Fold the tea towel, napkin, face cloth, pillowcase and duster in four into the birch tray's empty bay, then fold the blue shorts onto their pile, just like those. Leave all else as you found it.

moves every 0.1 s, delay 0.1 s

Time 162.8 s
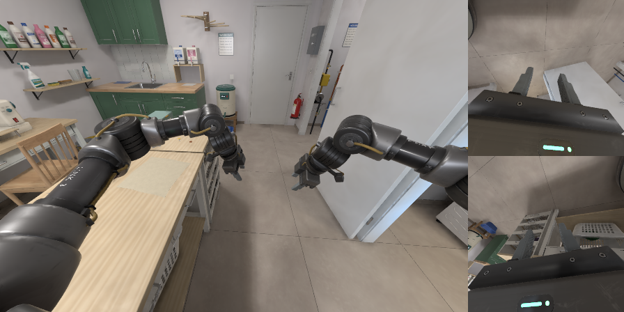C535 R562617362483591539476534409050e617554293 L509617376533591525524466591050e429554340

L499499499 B500500476
R499500500 L499499500500499500500 B500500482
R498499501 L498499500 B500500488
L498500500 B500500495
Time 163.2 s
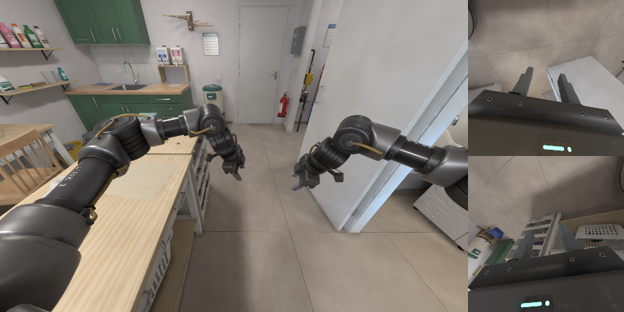C535 R562617362483591539476534409050e616554293 L509617376533591525524466591050e429554340

B502500499
B507500500
B513500500
B520500500
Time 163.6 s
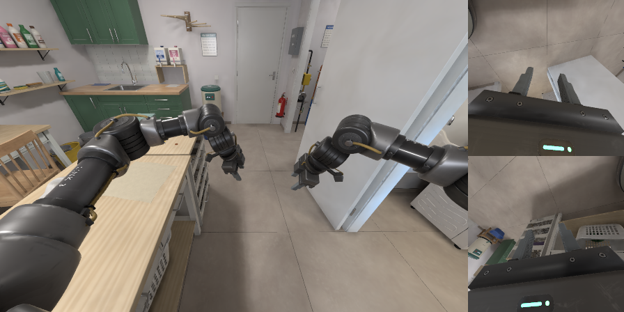C535 R562617362483591539476534409050e616554293 L509617376533591526523466591050e429554340

B526500500
B531500500
R500501500 B537500500
B542500500
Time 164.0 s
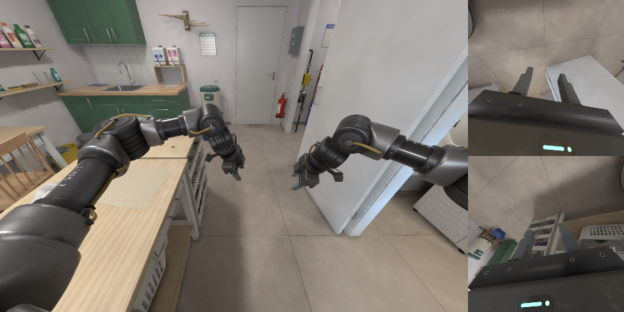C535 R562617362483591539476534409050e616554291 L509617376533591526523466591050e428554338

B547500500
B551500500
B557500500
B560500500
